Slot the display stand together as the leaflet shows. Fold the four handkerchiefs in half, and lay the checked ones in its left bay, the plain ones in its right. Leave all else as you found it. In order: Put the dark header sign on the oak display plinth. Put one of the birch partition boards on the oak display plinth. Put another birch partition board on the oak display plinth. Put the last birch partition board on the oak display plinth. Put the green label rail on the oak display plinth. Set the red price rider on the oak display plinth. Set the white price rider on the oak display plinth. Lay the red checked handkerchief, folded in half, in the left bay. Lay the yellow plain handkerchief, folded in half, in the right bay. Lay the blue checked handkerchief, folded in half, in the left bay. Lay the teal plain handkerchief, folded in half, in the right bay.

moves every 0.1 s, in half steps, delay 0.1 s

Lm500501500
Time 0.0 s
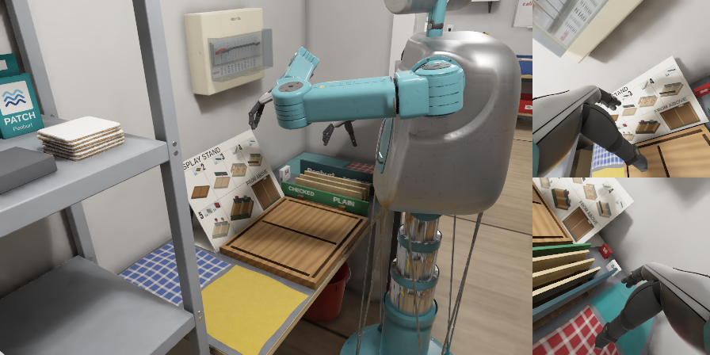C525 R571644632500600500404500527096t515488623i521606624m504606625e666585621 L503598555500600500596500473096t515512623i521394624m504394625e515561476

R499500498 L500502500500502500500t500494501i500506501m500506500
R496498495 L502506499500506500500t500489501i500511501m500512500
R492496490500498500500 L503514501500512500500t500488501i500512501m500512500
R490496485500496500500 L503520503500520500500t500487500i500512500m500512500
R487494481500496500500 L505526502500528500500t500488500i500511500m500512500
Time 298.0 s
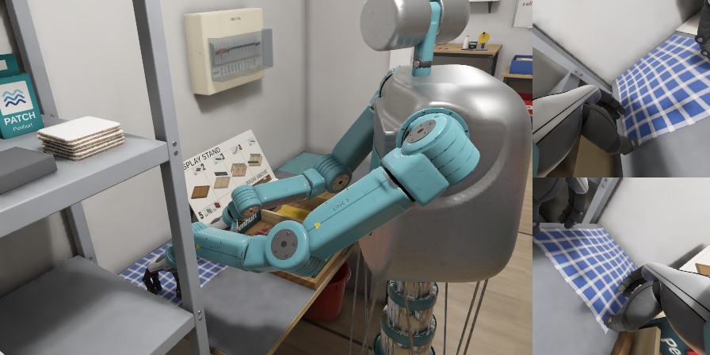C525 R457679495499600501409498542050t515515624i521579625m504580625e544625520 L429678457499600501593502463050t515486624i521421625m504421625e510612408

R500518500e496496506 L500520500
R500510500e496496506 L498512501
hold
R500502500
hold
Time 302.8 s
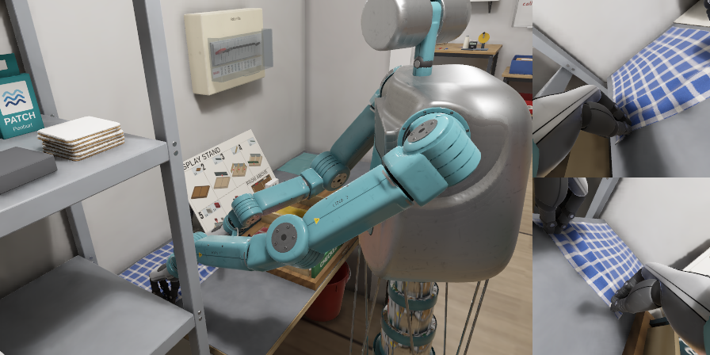C525 R457683494498600500409498542000t515540626i522549625m504547626e543624520 L429683457498600501593502463000t514460626i521451625m504453625e510612411

hold
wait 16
R500506504 L499506498
R500504504e496498508 L499504498
R500502504e494496513 L499500498
R500498504e494496513 L499498498
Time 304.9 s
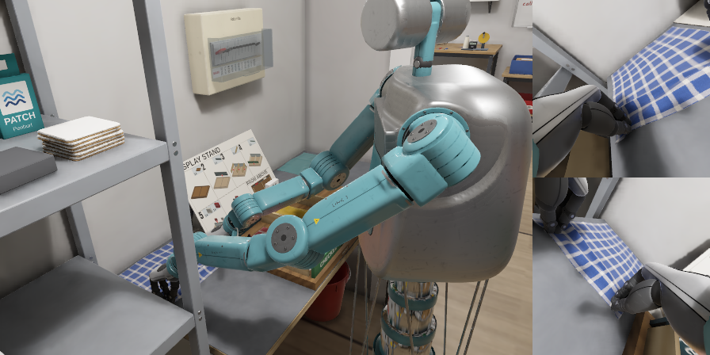C525 R456683495498600501409498542000t514541626i521549625m504546625e542624521 L429683457499600501593502463000t514459626i521451625m504453625e510612411

R501494502e495496510 L500494500
R500490500e495496510 L500492500
R500488500e493494511 L500490500
R500488500e493494511 L500488500
hold
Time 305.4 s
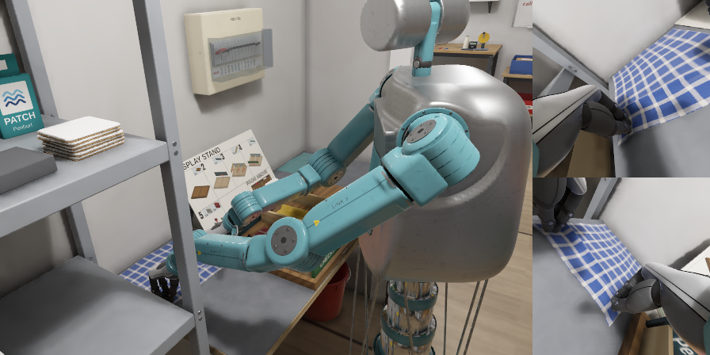C525 R456681495498600501409498542000t514541626i521549625m504547625e541622524 L429681457498600501593502463000t514459626i521451625m504453626e510612409

Rt501502499i500502500m500504500 Lt501498499i500499500m500496500
R500500500 L500500500
hold
Rt501504498i499498499m501500500 Lt501496498i500502499m500500499
Rt501505498i499496499 Lt501495498i500503499
Rm500499500 Lt501494498
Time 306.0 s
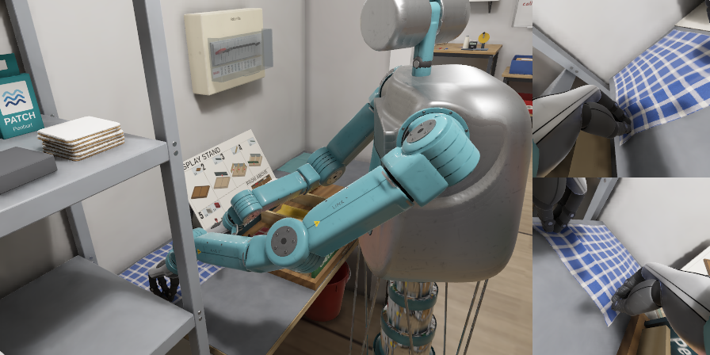C525 R456681495498600501409498542000t515542625i521552626m504550625e541622524 L429680457498600501593502463000t515459625i521449625m504450625e510612409

Rt501505499 Li499504499m500501500
hold
Ri500497499
Rt501504499 Lt501495499i500503499
Ri500498499
Lt501496499i500502499
Rt501503499
hold
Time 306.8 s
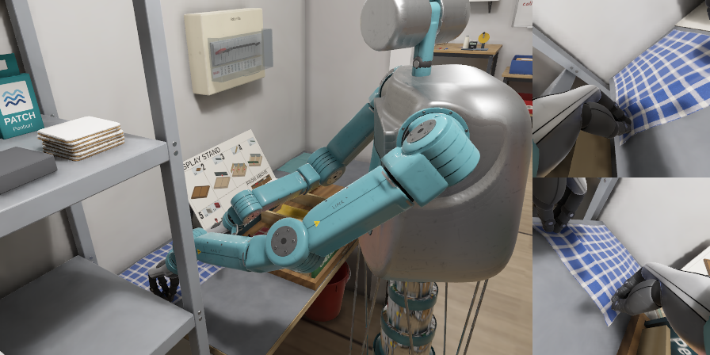C525 R456681495498600501409498542000t515542625i521552626m504550625e541622524 L429680457498600501593502463000t514458625i521449626m504450625e510612409

hold
Rt501504498
hold
Ri500497499
Rt501505499
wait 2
Rt500504498
Ri499498499
hold
Ri500497499
Ri500497499
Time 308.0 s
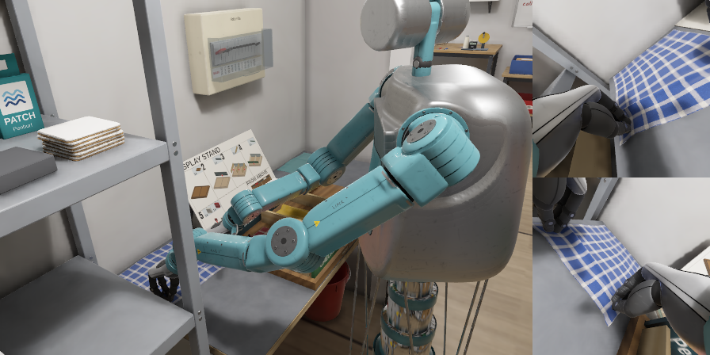C525 R456681495498600501409498542000t514542624i522551625m504550625e541622524 L429680457498600501593502463000t514458625i521448625m504450625e510612409

hold
Li500502499
hold
hold
Lt501496498
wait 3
R499498498t501499500i500503500m500504500 L498498501t500501499i500497500m500496500
R499498496t500488501i501511501m500514501 Lt500512501i501487502m500485502
R498498494499500498500t501482500i500519501m500518501 L496496501499500498500t500519500i501481501m500481501
R498500494t500481500i499516500m501513499 L496498501t500519500i500484500m500487499
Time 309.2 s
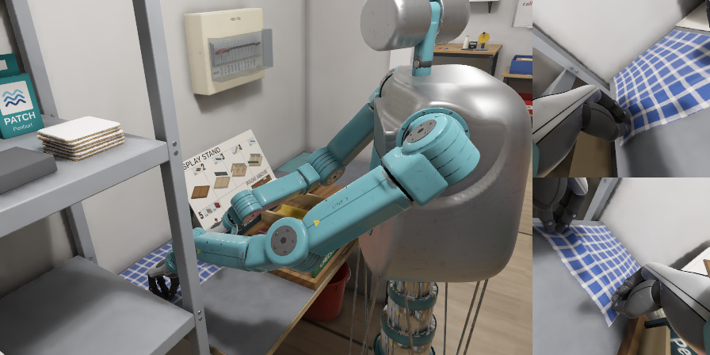C525 R456680494499600501409498542007t515536625i522557626m504558626e540622524 L429680457499600501593502463008t514464624i522441626m504441626e510611410

R498500494499500498500i499512499m500511499e492492501 L497498503497500499500i499489499m500490499
R500500494t500494500m500507500e489490504 L496500501i499495499
R499500496499500498500e491492503 L496500501499500498500t501501500
Re494496500 L497502503
R499500498 Lm500499500
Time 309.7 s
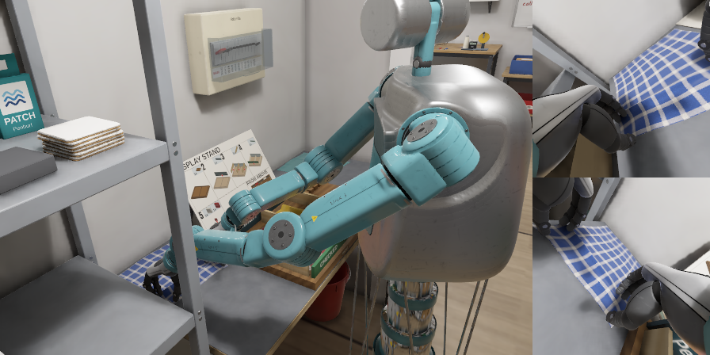C525 R456681493500600500409500542037t515521624i521573625m504572625e538620524 L428680457500600500593500463036t515479624i521427625m504428625e509610412

R499502498 L500504500
R499504498 L499506498
R500506500 L500508500
R500506500e495496504 L501506502
R500506500e494492507 L500506500
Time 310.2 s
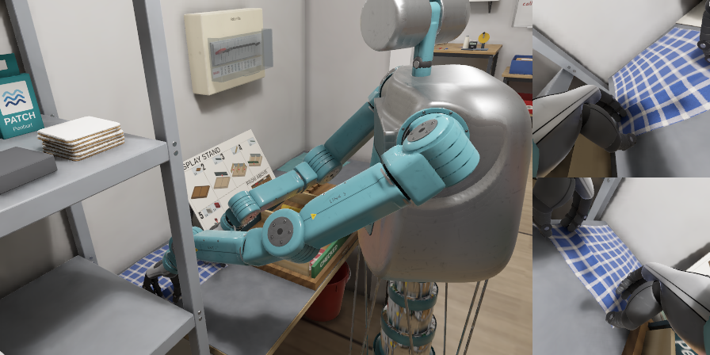C525 R456682493501600500409501542037t515521624i521573625m504572625e538620524 L428681457500600500593499463036t515479624i521427625m504427625e509610413

R500504500e493494505 L500504500
R500504500
L500502500
hold
hold
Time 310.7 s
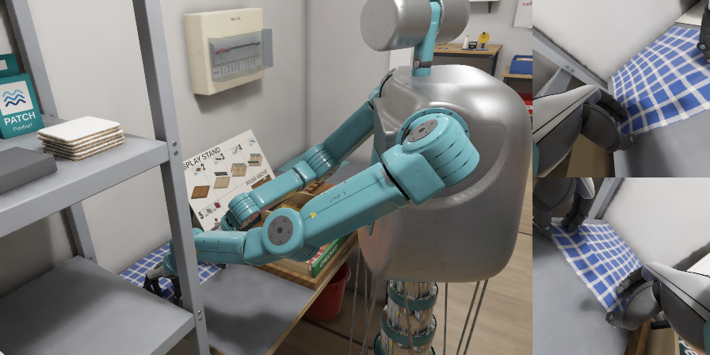C525 R456682493500600500409500542037t515521624i521573625m504572625e537619524 L428682457500600500593499463036t515479624i521427625m504427625e509609414

hold
R500502500 L500502500
R500504500 L500504500
R500506500 L500504500
R500506500 L500504500
R502506499 L500506500
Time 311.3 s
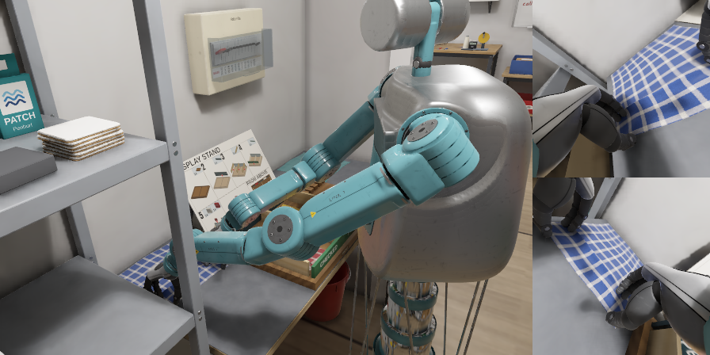C525 R456683493500600500409500542037t515521624i521573625m504572625e537619524 L428683457500600500593500463036t515479624i521427625m504427625e509609415

R502506499 L500506500
R500506500 L500506500
R500506500 L500508500
hold
Rt501501500
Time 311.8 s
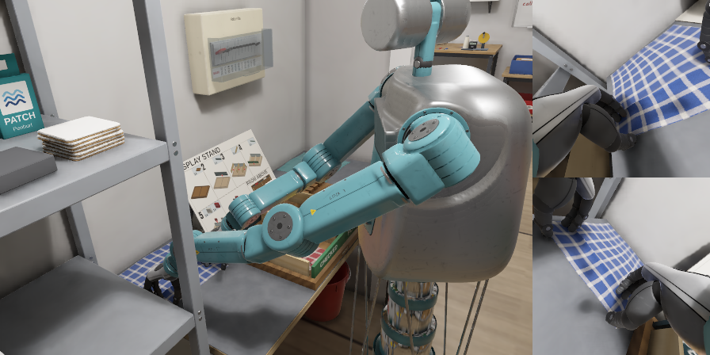C525 R456684493500600500409500542037t515520624i521573625m504573625e537619524 L427683458500600500593500463035t515479624i521429625m504429625e509608416

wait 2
Rt500506500i500496500m500495500 Lt500496500i500504500m500504500
hold
Ri500496500m500495500 Lt500496500m500504500
Rt501506500i500496500m500495500 Lt500496500i500504500m500504500
Ri500496500m500495500 Li500504500m500504500
Rt501506500i500496500m500495500 Lt500497500i500505500m500504500
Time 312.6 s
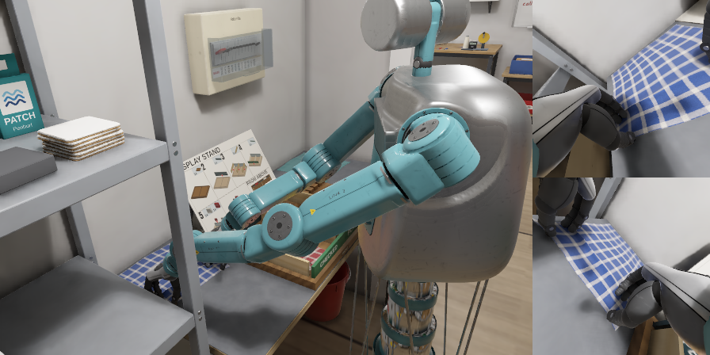C525 R456684493500600500409500542028t515524625i521567625m504567625e537619524 L427683458499600500593501463027t515474624i521431625m504434625e509608417

Rt500507499i500496500m500495500 L503510497t500497500i500505500m500504500
Ri500496500m500495500 Lt500497500i500506500m500504500
Rt500507499i500496500m500495500 Lt500497500i500501499m500504500
R501504502i500495500m500495500 Lt500497500i500500499m500504500
Rt500503500i500495500m500495500 L507510495t500497500m500504500
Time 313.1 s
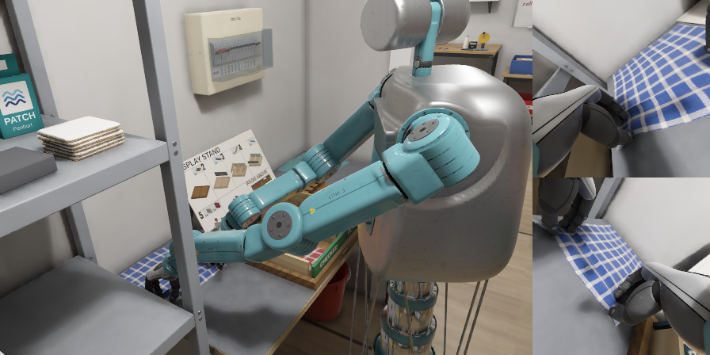C525 R456684493500600500409500542014t515532624i521562625m504560625e537619524 L427683458499600500593501463018t516470624i521433625m504440625e509608417

R502506499t500503500i500495500m500495500 Lt499497500m500505500
Rt500503501i500494500m500495500 L503508497t500497500i500499500m500505500
R502508499t500504501i500493500m500494500 Lt500497500m500505500
Rt500505500i500498499m500494499 Lt500496500m500505500
Rt500507500m500494500 Lt500495500m500505500
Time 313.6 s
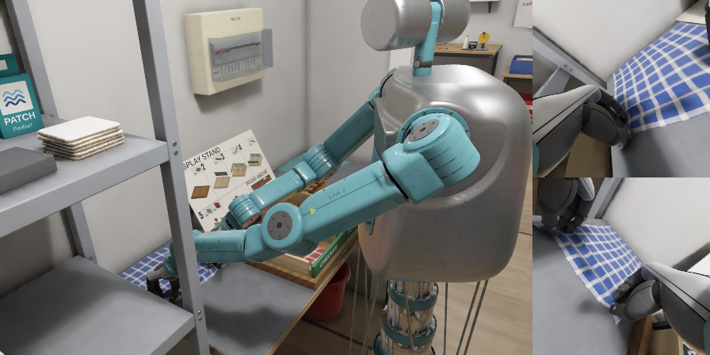C525 R456683493500600500409500542004t515536625i522557627m504552626e537619524 L427683458500600500593500463013t516467624i521432625m504446625e509608417

Rt500508499 Lm500505500
R503508501t501505498i500496499m500498498 L501508497t499494500m500505500
R503508501t501509497i499492499m501496498 L501508497t499493500
Lt500492499i500499500
L501508497t500490499
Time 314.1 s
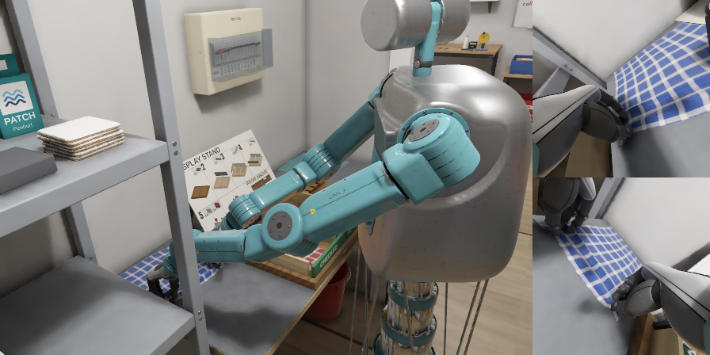C525 R456684493500600500409500542000t516541624i521554626m504549625e537619524 L428683458500600500593500463007t515464626i521432625m504453626e509608416

Ri500494498 Lt500490499
Ri500494498 L499506498
Lt500494498m500501499
Lt500489497i500505500m500503499
Lt500489496i500506499m501503498
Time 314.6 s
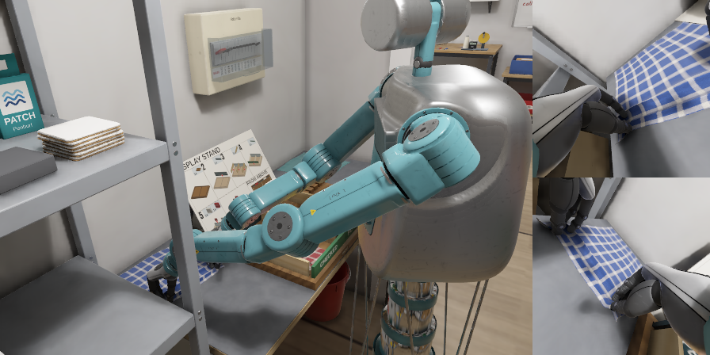C525 R456684493500600500409500542000t516540625i522554626m505548625e537619524 L428683458500600500593499463001t516458626i521431625m504453625e509608416

Ri499494498
Rt500508497 L502506499
hold
L499506498
hold
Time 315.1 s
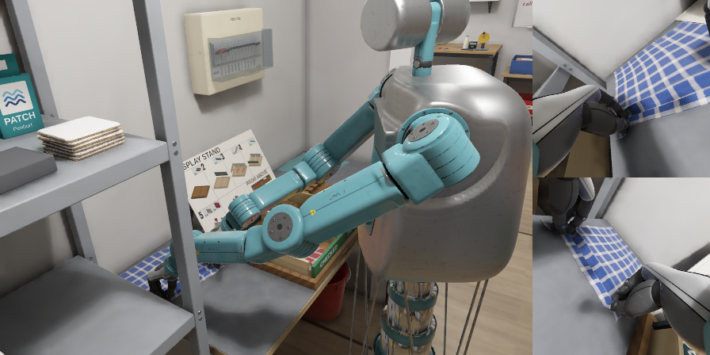C525 R456684493500600500409500542000t516540625i521553626m505548625e537619524 L428683458500600500593500463000t517451623i521437624m505454624e509609416

R501508502
hold
L501508497
hold
hold
L499506498
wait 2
R503506501
hold
L501508497
hold
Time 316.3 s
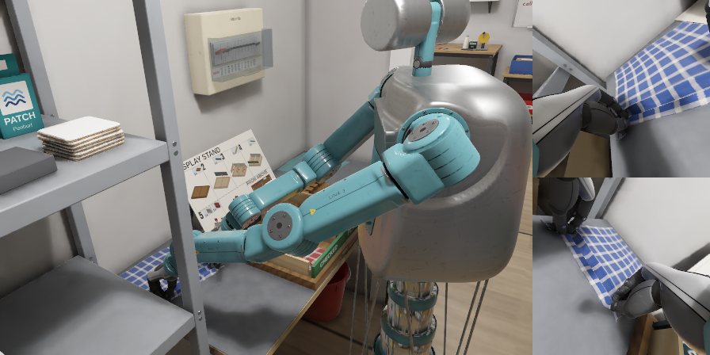C525 R456684493500600500409500542000t516540625i521553626m505548625e537619524 L428683458500600500593500463000t517451623i521437624m505455624e509608417

hold
L501506497
R500502500 L501504497
R501500502 L501500497
R501498502 L501498497
R502494499 L500494500
R500490500 L500490500
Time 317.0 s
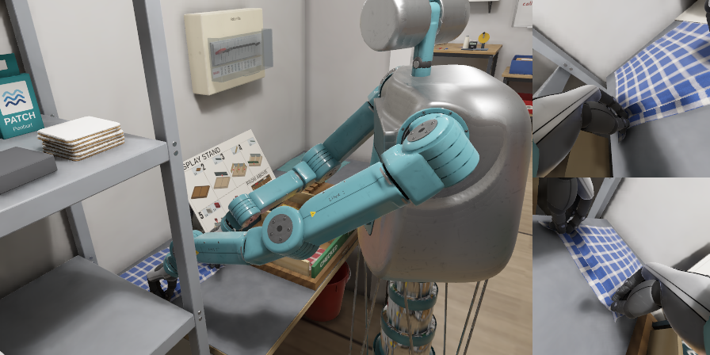C525 R456683493500600500409500542000t515540624i521553626m505547625e537619524 L428683457500600500593500463000t517450623i521437624m505455624e509609415

R500488500 L500488500
R500486500 L500488500
R500486500 L500486500
R498484501 L500484500
R498482501 L500484500t499500499m500497500
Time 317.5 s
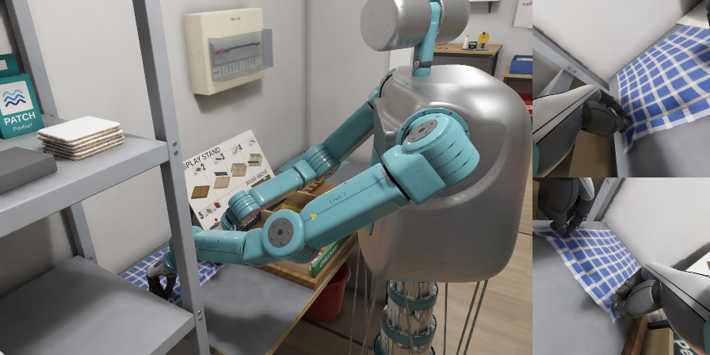C525 R456680493500600500409500542000t515540624i521553626m505547625e537619525 L428680457500600500593500463000t517450623i521437624m505455624e509610412

R500484500 L500484500
R500490500 L500490500
Lt498503501i500499501m500498501
L500500500
hold
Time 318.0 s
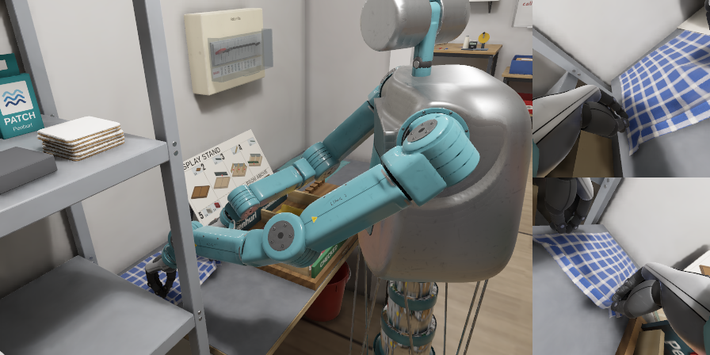C525 R456677493500600500409500542000t515540624i521553626m505547625e537619526 L428677457500600500593500463000t517451622i521436625m505453624e509610410

hold
hold
R502502499
L501502502
hold
R501500502
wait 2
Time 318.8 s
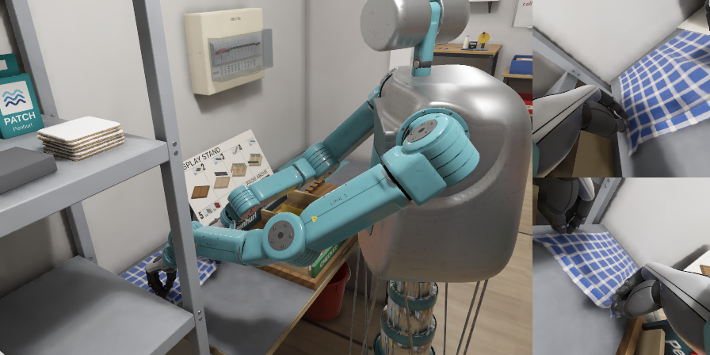C525 R456677493500600500409500542000t515540624i521553626m505547625e537619526 L428677458500600500593500463000t517451622i521436625m505453624e509610411

hold
L503500501t498505501i500499500m499496501
L504500500500502500500t498514502i500496500m499492501
L507500502t498523502i500493500m499480502
L509502501500504500500t499525501i500493500m500478501
L510504503500504500500
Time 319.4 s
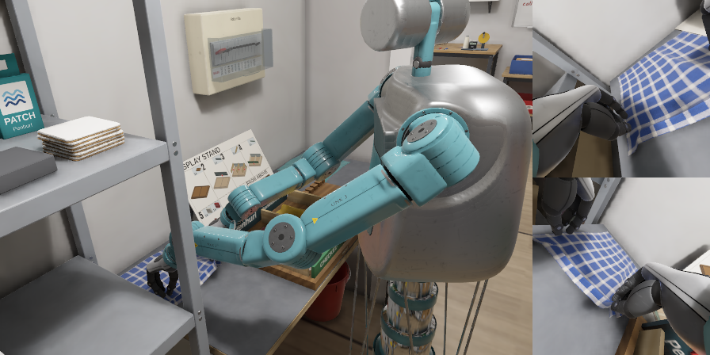C525 R456677493500600500409500542000t515540624i521553626m505547625e537619526 L429677458500600500593500462016t515466624i521431625m504440625e510611409

L510504503500504500500t500509500m500491500
L512504504500504500500
L511504502501504502500
L507506502
L503506501500502500500
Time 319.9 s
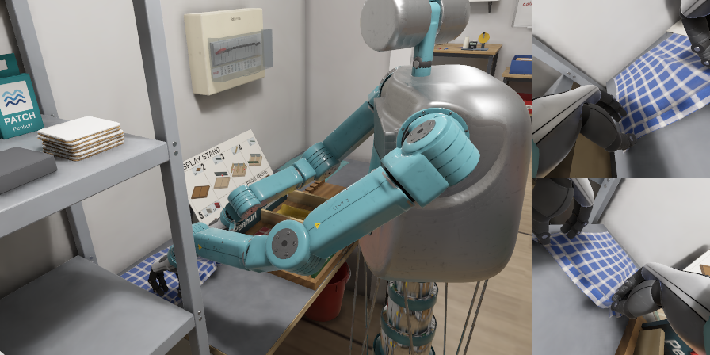C525 R456677493500600500409500542000t515540624i521553626m505547625e537619526 L432678459499600500591500459037t515479624i521427625m504427626e511613407

L503508501
L501510502
L500512500
L500510500
L500508500
